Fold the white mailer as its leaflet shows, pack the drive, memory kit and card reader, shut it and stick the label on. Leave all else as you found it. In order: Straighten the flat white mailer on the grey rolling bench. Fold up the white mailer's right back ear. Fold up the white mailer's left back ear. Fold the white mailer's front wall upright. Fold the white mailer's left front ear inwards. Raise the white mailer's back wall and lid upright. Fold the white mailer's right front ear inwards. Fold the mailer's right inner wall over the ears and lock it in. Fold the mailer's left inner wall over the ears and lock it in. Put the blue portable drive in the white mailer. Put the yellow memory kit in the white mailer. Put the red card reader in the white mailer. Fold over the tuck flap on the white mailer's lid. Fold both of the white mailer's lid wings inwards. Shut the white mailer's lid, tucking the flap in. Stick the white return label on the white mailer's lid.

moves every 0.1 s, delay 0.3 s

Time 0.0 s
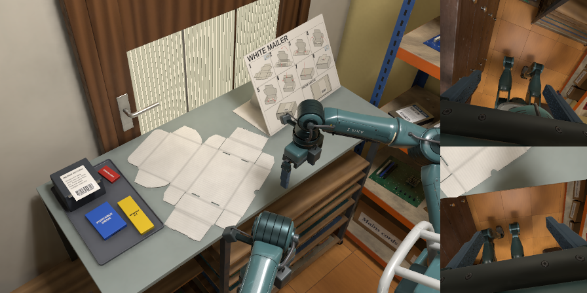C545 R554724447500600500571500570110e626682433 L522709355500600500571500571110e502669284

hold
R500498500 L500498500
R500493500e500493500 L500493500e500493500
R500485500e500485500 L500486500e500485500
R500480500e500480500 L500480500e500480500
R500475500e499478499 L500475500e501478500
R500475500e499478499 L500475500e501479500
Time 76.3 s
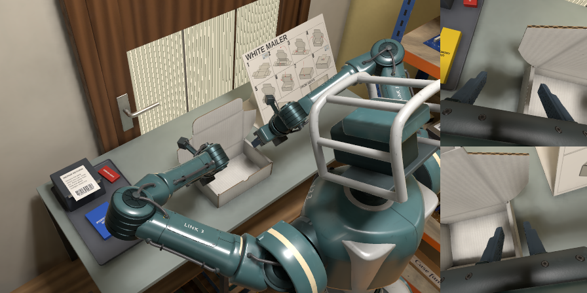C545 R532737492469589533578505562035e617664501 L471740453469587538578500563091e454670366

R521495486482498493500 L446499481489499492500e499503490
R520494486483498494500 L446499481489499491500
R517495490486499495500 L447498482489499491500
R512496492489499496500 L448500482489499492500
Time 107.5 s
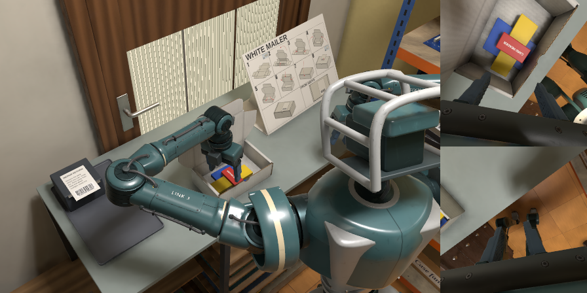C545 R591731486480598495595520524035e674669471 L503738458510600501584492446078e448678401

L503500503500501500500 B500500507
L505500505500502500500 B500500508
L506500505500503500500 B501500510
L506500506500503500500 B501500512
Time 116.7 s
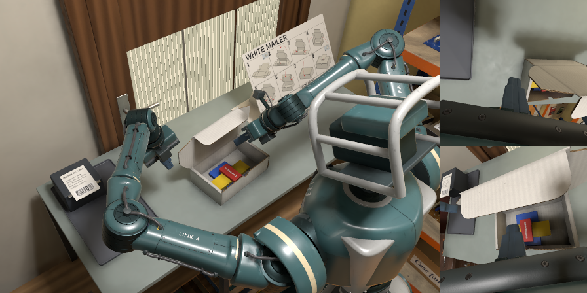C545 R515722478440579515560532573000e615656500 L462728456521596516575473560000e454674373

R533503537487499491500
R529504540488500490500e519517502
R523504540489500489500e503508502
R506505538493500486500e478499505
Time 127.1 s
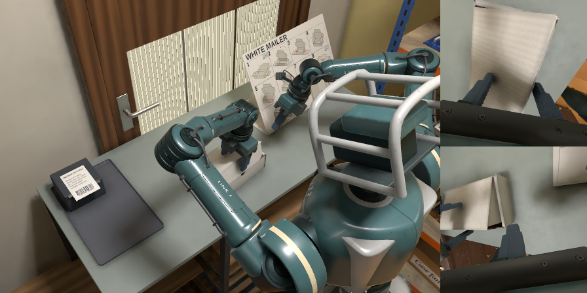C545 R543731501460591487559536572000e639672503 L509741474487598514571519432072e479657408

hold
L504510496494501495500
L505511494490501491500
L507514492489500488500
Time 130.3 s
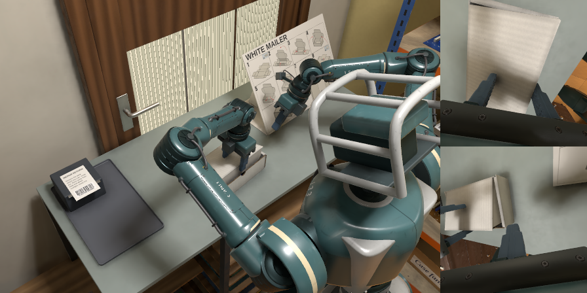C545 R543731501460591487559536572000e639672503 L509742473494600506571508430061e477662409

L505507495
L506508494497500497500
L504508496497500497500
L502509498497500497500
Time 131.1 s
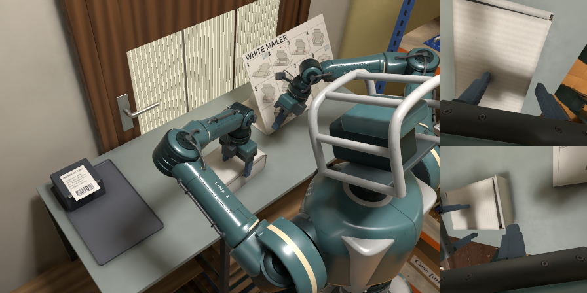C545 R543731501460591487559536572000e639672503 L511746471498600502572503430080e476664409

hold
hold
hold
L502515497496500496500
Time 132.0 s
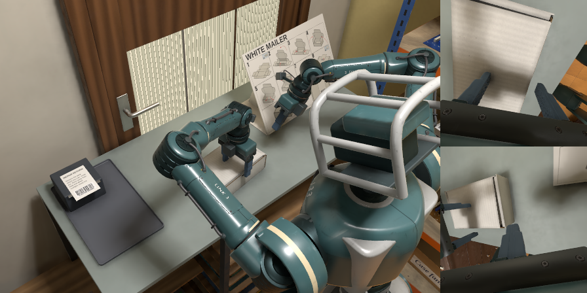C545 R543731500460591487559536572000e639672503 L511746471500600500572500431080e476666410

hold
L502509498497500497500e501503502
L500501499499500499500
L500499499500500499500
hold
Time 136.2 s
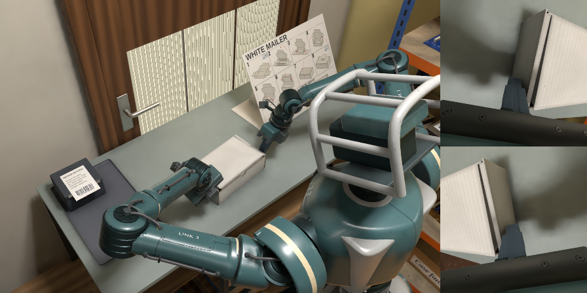C545 R532754494464593488562533571000e621676507 L491755450512593536570467563000e453676369

R489478504 L495477511
R486477507 L493476514
R485478508 L491477515e503491502
R484480509 L491479516
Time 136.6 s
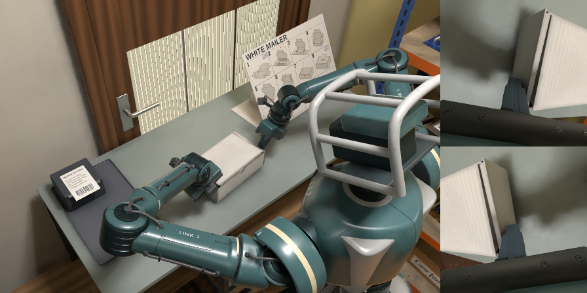C545 R531749495465593488562533571000e621674507 L489750452511593535570468564000e453674368

R484483509 L491482516
R486487507 L492486514502501499500
R488491505e490496499 L494490512
R492495501 L499494508
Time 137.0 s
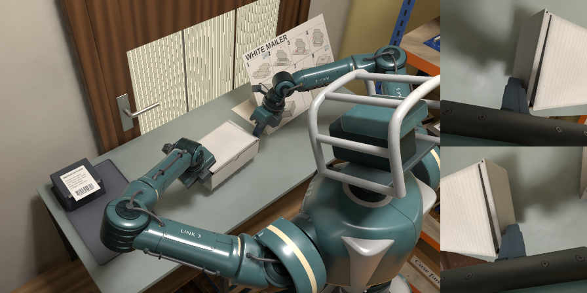C545 R525740501465593488562532571000e617672506 L484742457511593535570468564000e454671369

R495497498 L502497505
hold
hold
R502499491497499499500 L508498498500501497500
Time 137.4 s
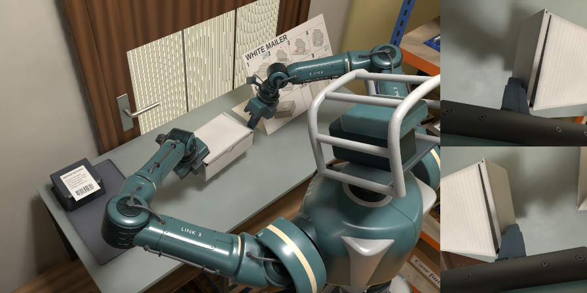C545 R522737504465593488562532571000e615671506 L481739460512593535570468563000e454671370

R508499486495499497500 L514497492497501495500
R514498479492500494500 L521497486495500492500
R519497474490500492500 L526497481493500490500
R522497471488499491500 L528497478491501488500e500499498
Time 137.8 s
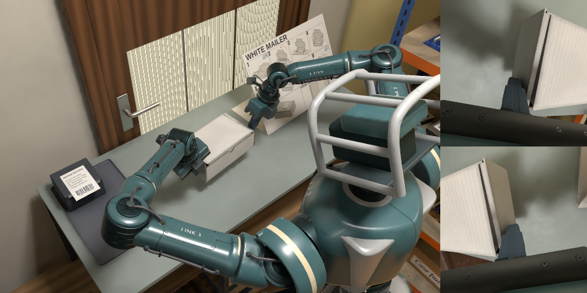C545 R524737502468594485563532570000e615671506 L483739458515594532569468564000e454671370

R523497471486499489500 L529497477489501487500
R521498473485500488500 L527497479488500486500
R517498476485500487500 L523497483488500485500
R513497481485500487500e489501500 L518496487488500485500
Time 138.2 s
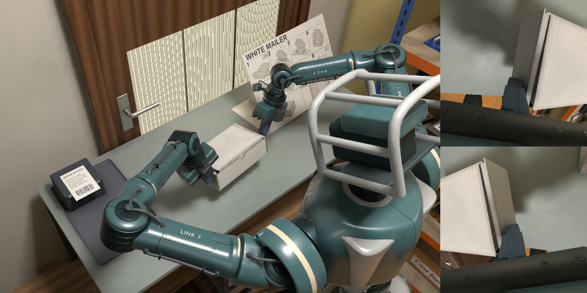C545 R535736491483594470569533565000e617671506 L494738448529594517564468570000e454671369

R509497485485500488500 L514496491488500485500
R505498489485500488500 L510497496488500485500
R502499492486500488500 L507498499488500485500
R499499495487500489500 L505499501489500487500
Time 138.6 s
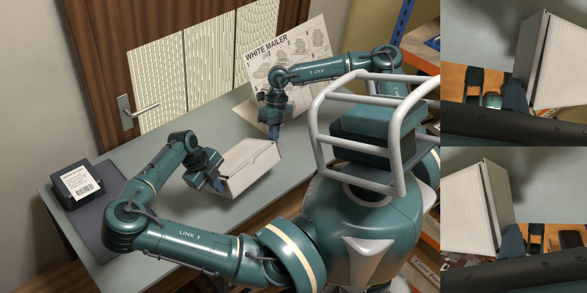C545 R542736484502588452576530558000e614672506 L501737441548588499557470576000e453675371

R498499496489500492500 L504499502492500489500
R497499496493500496500 L503498502496499493500
L503498502e501498503
Le501496502
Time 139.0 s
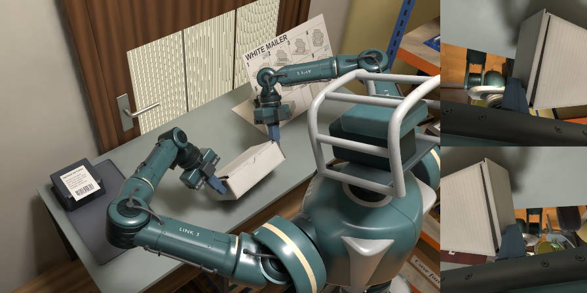C545 R543736483517576437581526553000e606677507 L502737440563576484552474581000e453680376

hold
hold
R497500497502501504500 L502499504504500502500
R496501497505501507500 L501500504507500505500
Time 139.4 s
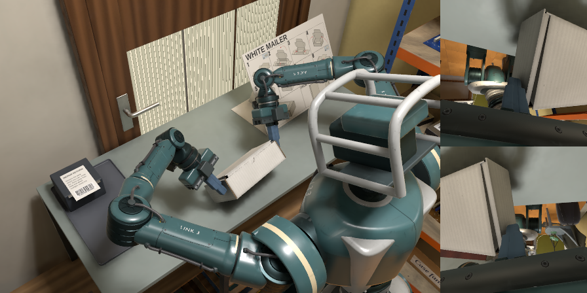C545 R543736483518575436581526553000e605677507 L502737440564574483552474582000e453679377

R496503498508501511500 L500503505511500508500
R495506498511502513500e519492500 L499506506514500510500
R494509499512502514500e520491499 L497509507515501512500
R492511500513502515500 L495511509515501512500
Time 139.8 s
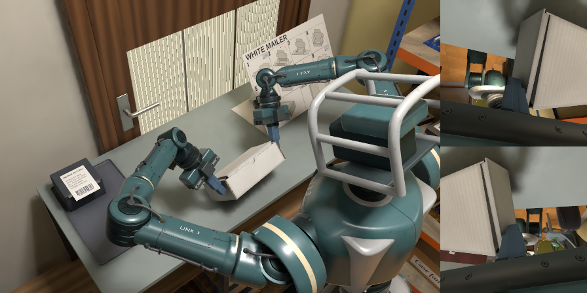C545 R543737483512581442579528555000e609676507 L501738440558581488555472579000e453678375

R492513501513503515500 L494512511516502512500
R492513502513503515500 L494512511516502512500
R492514501513503514500 L495513510516502512500
R493514501513503514500 L496514509516502512500e500496493
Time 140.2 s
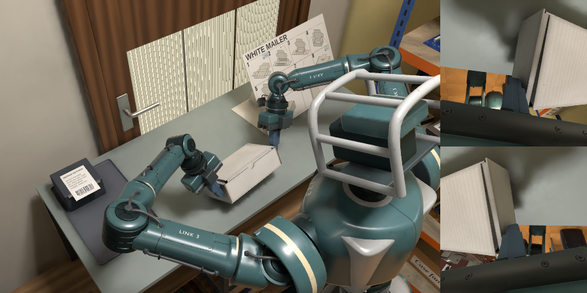C545 R541742484493591460575532559000e617673507 L498744443541591505563468571000e453676370

R494513500513502513500 L497512509515502511500
R495511500512501512500 L498510508514502510500
R495508499509501510500 L499508507512502508500
R496505498506501508500e504497499 L501505505509501505500
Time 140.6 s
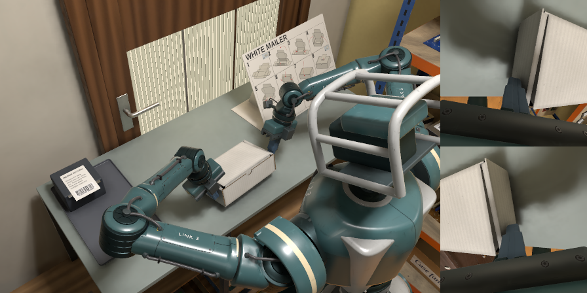C545 R539749486474595480571532563000e623673506 L495750446523595523571467562000e453675367

R497502498503500505500 L503501504506501502500
R497500497
hold
hold
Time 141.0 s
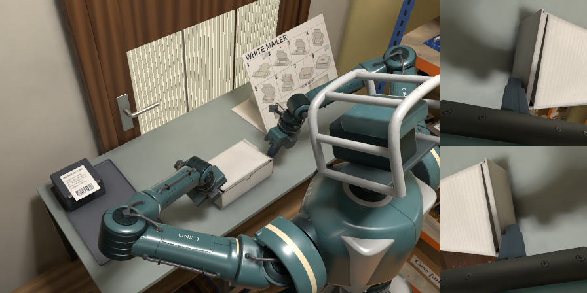C545 R539752486465593491569532565000e625672506 L494753447515593533575468557000e453675366

R497503497 L503503503
R497507497 L503506502
R498505499 L502505501
R501503501 L500502499
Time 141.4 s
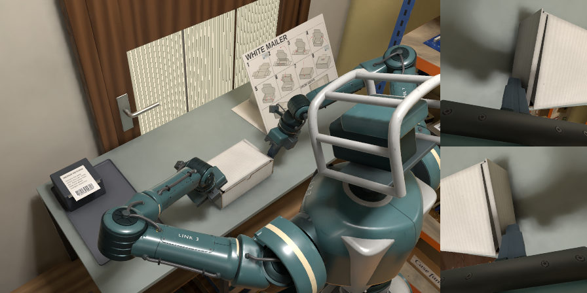C545 R539752486465593491569532565000e625672506 L494754447515593533576468557000e453675366

R507500505e514508500 L493499495
R512497510e523512500 L488495490
R510490509 L491480491
R507484506 L498466496
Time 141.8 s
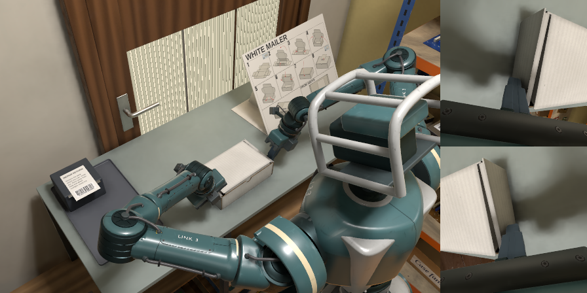C545 R540754487464593491568533565000e628674506 L492755446515593535576466556000e452677364

R507476505500500501500 L509465505498500502500e506479506
R509469507 L519472513495499503500e509474528
R511468508500499502500 L528486521493499504500e513476546
R510469507500499503500 L533497525492499505500
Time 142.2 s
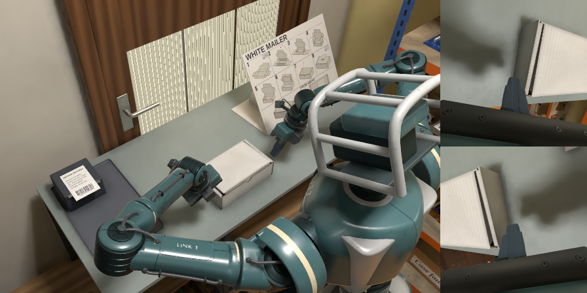C545 R544747490463592491568534565000e635675505 L492743444515593534576467556000e453671360

R509475505500500502500 L535501527492498505500
R507481504501500502500 L535501527492498505500
R503490502 L531501523493499505500
L526503519495500504500e525494538
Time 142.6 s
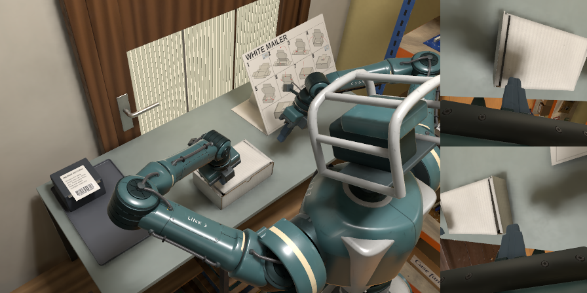C545 R548733493460591490566536566000e644674501 L505740455507597523576480561000e461662383

R500500500 L514510511497500502500
L504516503
L499516500
L500512500
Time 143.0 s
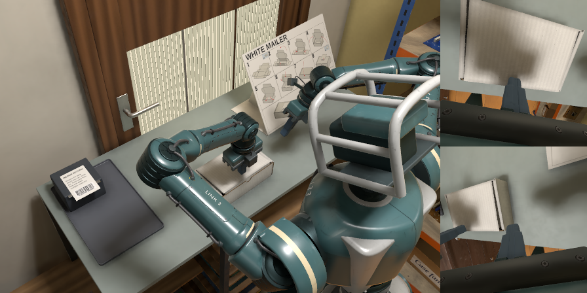C545 R549731494459591491566536566000e646674501 L516742463501599515577490563000e471661401

L500510500
L500508500
L500505500
hold
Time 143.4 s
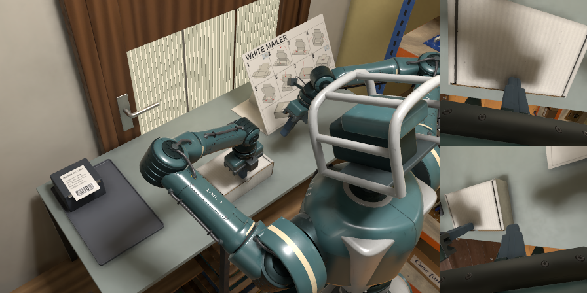C545 R549731494459591491566536566000e646674501 L516747463501599515577490563000e470663402

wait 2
L500494500500500500536
L497484499500501501500
L482478496500506505500e496486485
L465477492500512509500e492485477
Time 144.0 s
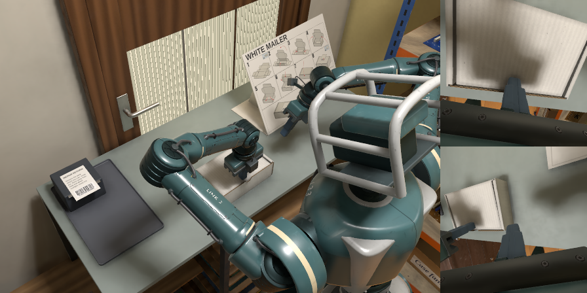C545 R549731494459591491566536566000e646674501 L516747463501599515577490563000e470663402

L453479489500515512500e488489471
L447483487501516513500e486493467
L445489486500516512500e485497465
L443494487500515511500e485501465
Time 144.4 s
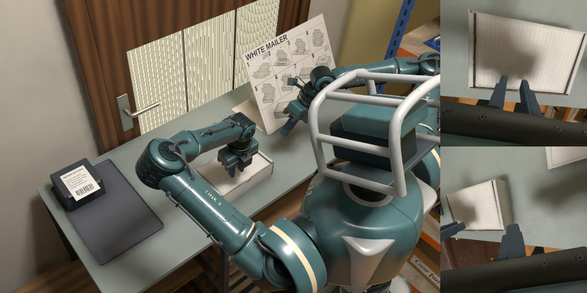C545 R549731494459591491566536566000e646674501 L506738461494599515585497553032e467658393

L443497487500513511500e487504467
L442498487500513511500e487506466
L443498487500514511500e489508467
L443497487501514511500e490511467
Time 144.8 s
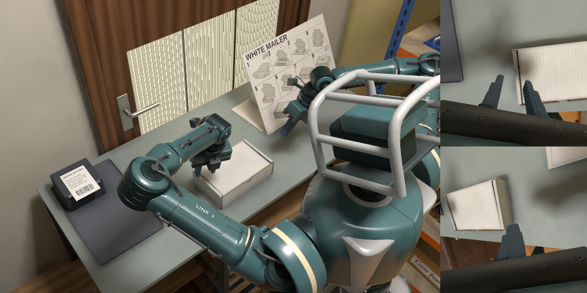C545 R549731494459591491566536566000e646674501 L481734455481596519594513532036e461658377

L443497487501513511500e489518466
L443498487500514512500e490521468
L444501488500518515500e492523468
L446503489500523519500e494524467
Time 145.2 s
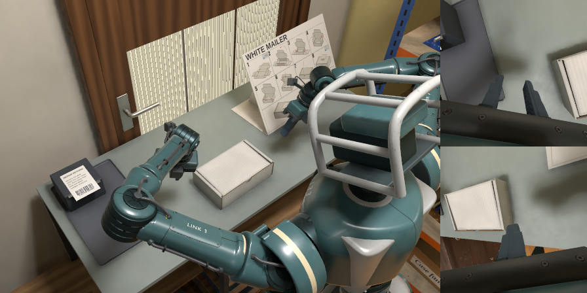C545 R549731494459591491566536566000e646674501 L456733448470592524595528512036e456664362

L448504490501526521500e497523467
L452506492501528522500e499526467
L455507492500528523500
L456506492500527523500
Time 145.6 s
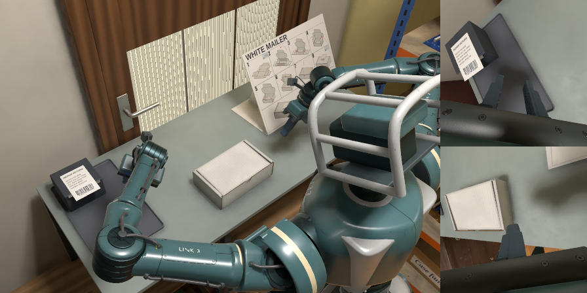C545 R549731494459591491566536566000e646674501 L431734443458583535585550484036e453674347

L465504493501523518500
L475503495501516513500e502514487
L487502498500508507500
hold
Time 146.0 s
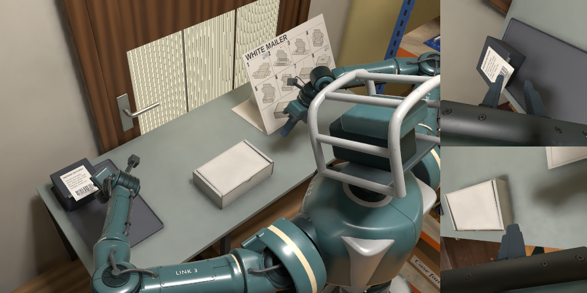C545 R549731494459591491566536566000e646674501 L412737439452568555552573455036e454683336

L500499500500500501500
hold
hold
L496507504
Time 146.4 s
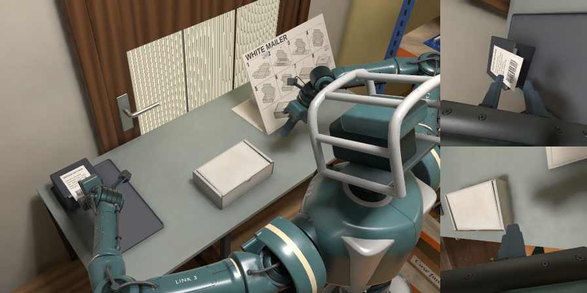C545 R549731494459591491566536566000e646674501 L407737438452564560540577450036e455685335

L493513508500499499500
L492514510
L493511510
L494507507
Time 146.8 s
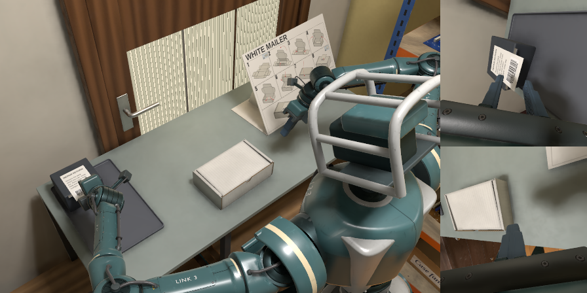C545 R549731494459591491566536566000e646674501 L406739439452564560540577450036e454685337

L496504504
hold
L500500501
hold
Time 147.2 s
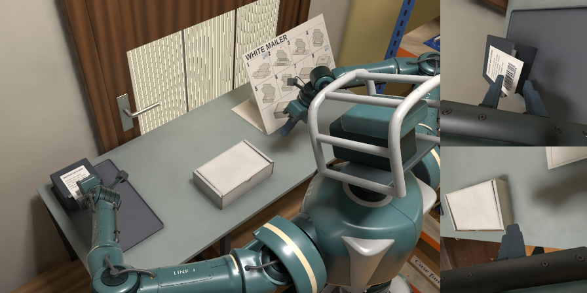C545 R549731494459591491566536566000e646674501 L403744443452564560541577450036e452686342

hold
L500498500500500500464
L500496500
hold
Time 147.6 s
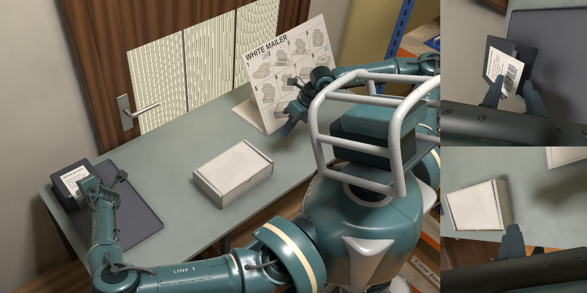C545 R549731494459591491566536566000e646674501 L403744443452564560540577450036e452686342

hold
hold
hold
L498503501
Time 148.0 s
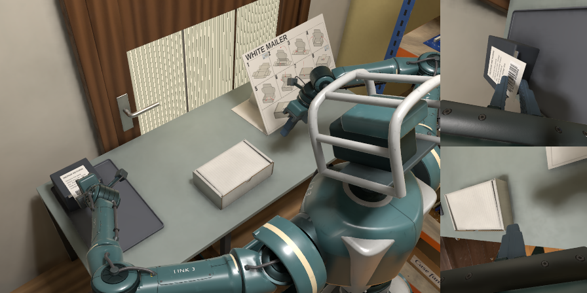C545 R549731494459591491566536566000e646674501 L403743443452564560541576450012e453685342

hold
hold
hold
R499500501499500500530 L500499499
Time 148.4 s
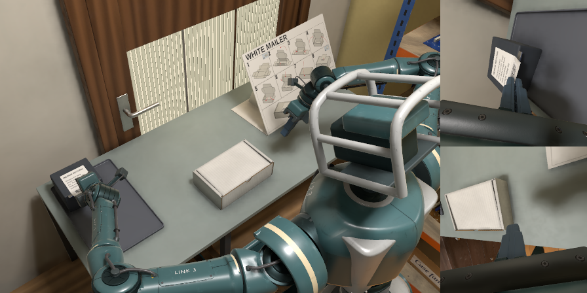C545 R549731494459591491566536566000e646674501 L403740443451563561539578451001e453685341

L501487499
L508472499
L519460500
L533462505e503488495
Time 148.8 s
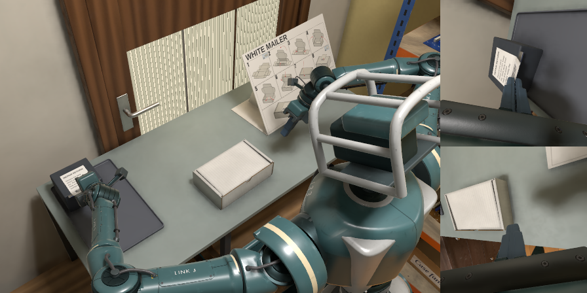C545 R549731494459591490566537566005e646674501 L402739444452563561539578450000e453684341

L545474508e502489499
L553485509e501491502
L558493509
L559497510
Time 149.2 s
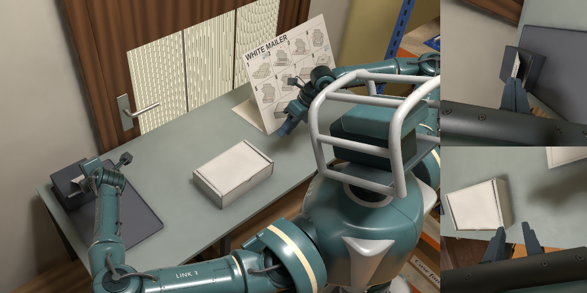C545 R549731494459591490566537566030e646674501 L413724445452564560540577450000e454680338

L560497511
L559499513499499500500e497486528
L560501515e499482539
R500500500 L558502517e501483545
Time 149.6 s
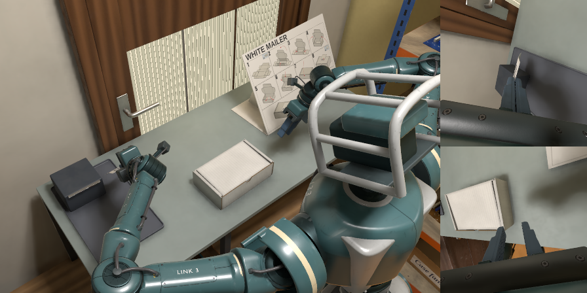C545 R549731494459591490566537566030e646674501 L438720449452564560540577451000e453677343

R499500500 L557502518e505484551
R494502503499500497500 L557503518500500499500e509485555
R488504507497499494500 L559504519e514487559
R481505510496499492500 L557504518e520489559
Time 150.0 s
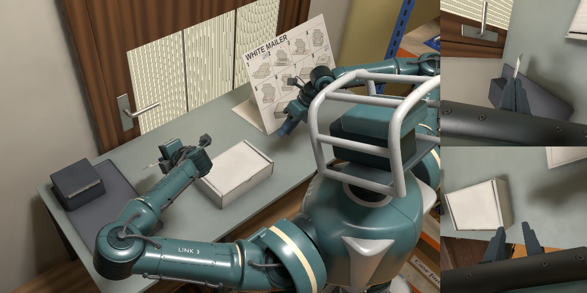C545 R549731494459591490566537566030e646674501 L464720456451564559540577451000e454669363

R478505512495499490500 L558503518e527491560
R476506512495499489500 L558504519e532494559
R475506510495499489500 L556507519e535499555
R472506503497497489500 L546513518e534506547
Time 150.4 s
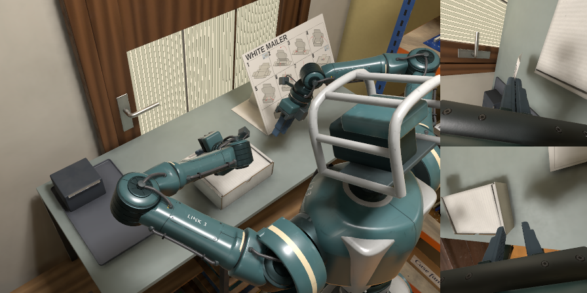C545 R543732497468594486568533565030e632671504 L490721464451564559541577451000e463664390

R471506496498496490500 L534519515e527511536
R470506489500494491500 L521522506500500499500e517512523
R471506484501493493500 L511523496
R472506481501493494500 L507522491
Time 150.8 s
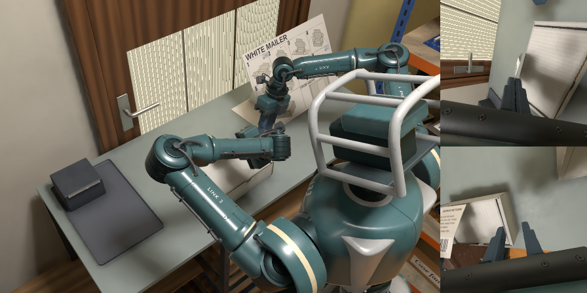C545 R531735500485597479571525566030e610669505 L512726473451564559541577451000e477666411

R473507481502493493500e457500487 L507521490
R474509482503492493500e456501484 L507517492
R476510483503492493500e458504482 L505513494
R482509485502493493500 L503510496
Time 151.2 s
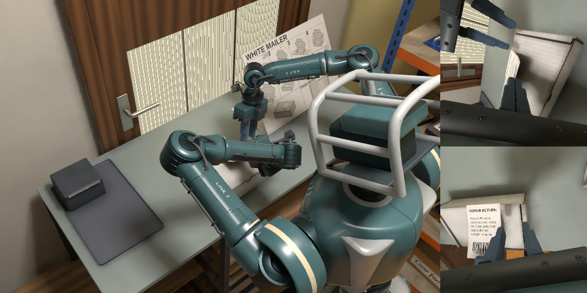C545 R519738493499598479566517573030e590670501 L517735471451564559542577451000e479671416

R488508489502495495500 L502507497
R493505495501497498500
R498501499
hold
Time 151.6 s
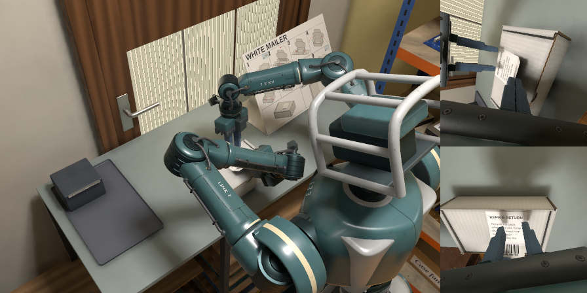C545 R509742486512598483559507580030e575672494 L519741469451564559541577451000e481674418

hold
hold
hold
R500502498 L501500499
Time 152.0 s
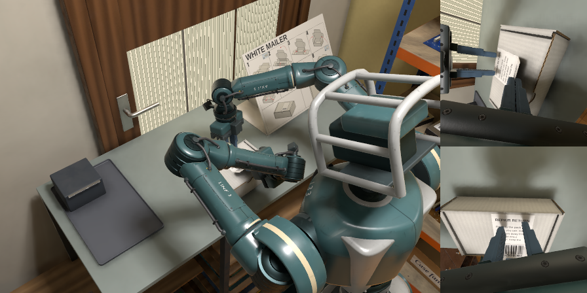C545 R508743485513598484558506582030e574673493 L520741469451564559541577451000e481674418

R500504496 L502500498
R500504497 L503500497
R500502499
R500504500 L501500499
R500507500
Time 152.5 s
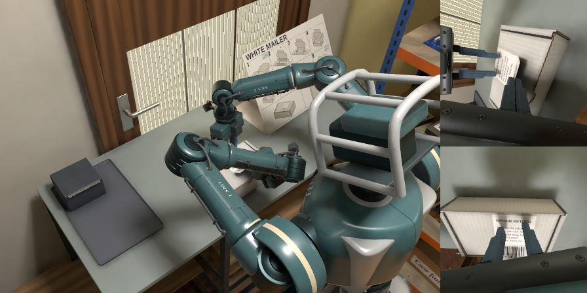C545 R508744484513598484558506582030e574673493 L520741468451564559541577451000e481674418

R500507500
R500505500
R500506500
hold
